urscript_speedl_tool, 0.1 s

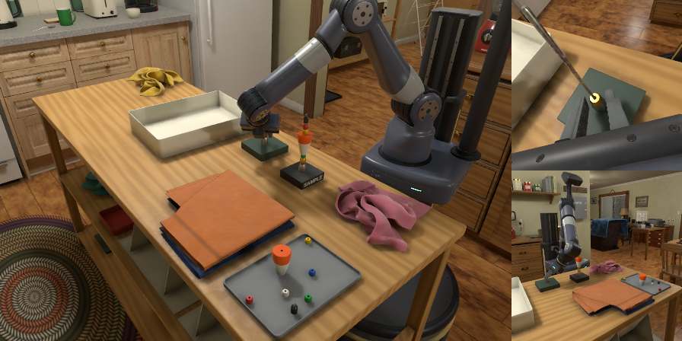R 30 554 1127, 15 71 69, 98 -1 -20, 26. Base. Camera 621, 0 52 85, 100 0 0

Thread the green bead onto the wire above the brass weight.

speedl(in_tool([0.065, 0.004, -0.055, 0.00, 0.00, 0.00]), a=5)
rq_move(194)
set_base([0.000, 0.000, 0.00])
